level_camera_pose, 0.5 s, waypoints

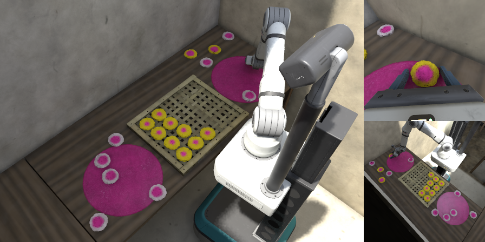R 417 1341 1422, 10 68 73, 99 -1 -13, 81. Base. Camera 1360, 0 80 60, 100 -1 0
R604835606510568573599499487081 B500500500

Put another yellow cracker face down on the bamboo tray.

R604835606510568573599499487072
